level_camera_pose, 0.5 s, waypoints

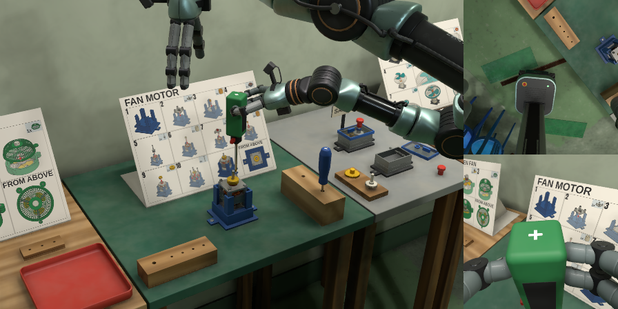R 20 656 1406, -84 39 37, 41 2 91, 36, tips 0 -29 130, 12 24 130, -12 25 130. L -71 416 1060, 2 100 -1, 21 1 98, 126, tips 0 75 145, 12 -74 147, -12 -74 147. Base. Camera 964, 1 49 87, 100 -1 0
R505664601416539537541502591036t500500500i500500500m500500500 L482604515502600499521501598126t500500500i500500500m500500500 B500500500

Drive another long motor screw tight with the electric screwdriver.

R505666601415539537541502591021t500515493i500486494m500487495
